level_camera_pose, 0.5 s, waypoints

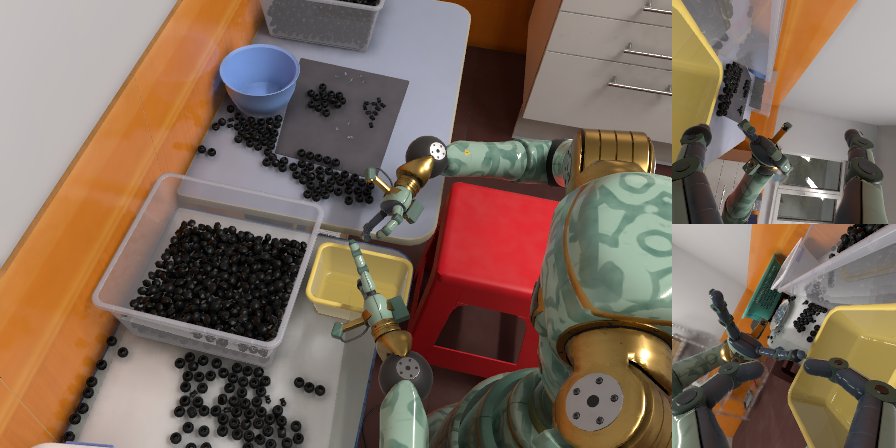R 72 752 555, -53 14 -84, -44 80 41, 24, tips 0 -18 84, 0 17 85. L 51 737 502, -33 -5 94, -15 -98 -10, 83, tips 0 49 97, 0 -55 93. Camera 1604, 2 79 61, 100 -3 0
R518688389447514416456580541024t500500500i500500500 L513684375467495594485402490083t500500500i500500500

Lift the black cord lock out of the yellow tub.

R519688389458509410469592524024 L514683375483494598489401492083i500507504
